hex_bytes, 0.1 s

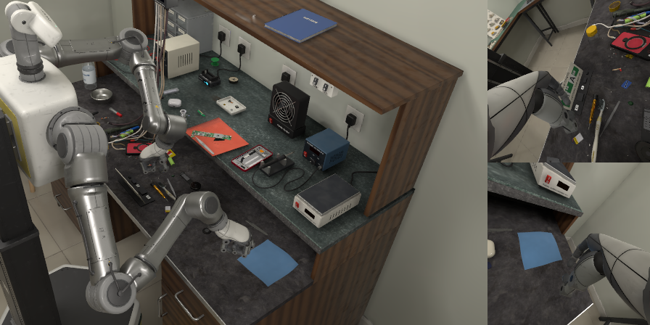R 79 1208 1025, 0 100 0, 100 0 -9, 8, tips 17 33 122, 19 68 124, 7 47 80, -11 44 71. L -215 1215 1388, 20 98 -2, 98 -21 -6, 6, tips 17 -35 123, 19 -67 124, 7 -47 80, -11 -44 72. Base. Camera 1341, 5 63 77, 100 -9 0

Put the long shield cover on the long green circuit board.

800800800800800800EBC8008008008008008008008008008008008007CA7B382F89A7999C9F1F800800800800800800800800800800800800800800800
